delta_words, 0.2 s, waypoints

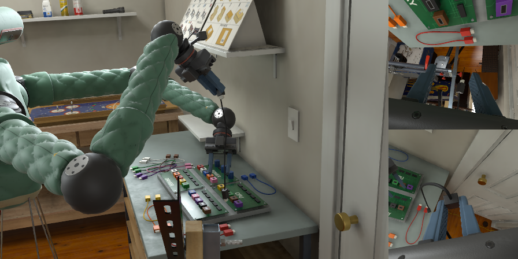R 53 244 1250, 63 75 19, 65 -38 -65, 19. L 57 572 1448, -15 71 -69, 98 0 -21, 51. Base. Camera 745, -1 28 96, 100 5 0

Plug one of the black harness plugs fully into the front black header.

R right 0 tipaway 0 close 19 L right 0 B500500500
